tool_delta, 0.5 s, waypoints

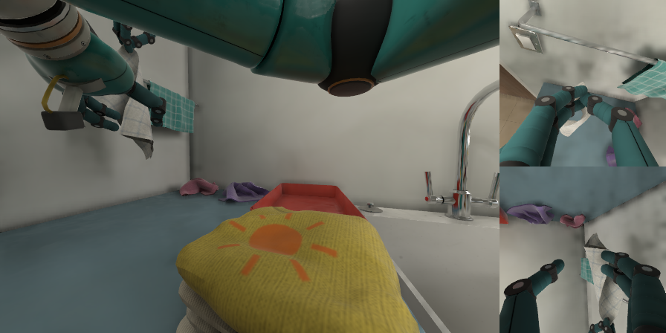R -206 -69 301, -16 31 94, -98 0 -17, 54, tips 0 -36 146, 12 35 147, -12 35 147. L -288 -272 409, -69 67 26, 22 -14 97, 0, tips 0 4 145, 12 -1 145, -12 -2 147. Base. Head -3 3. Camera 156, 0 5 100, 100 0 0

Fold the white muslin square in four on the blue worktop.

R490538509511494503501t500500500i500500500m500501500 L506502497509501492500t500472481i500521487m500523485 B500500500 E501501
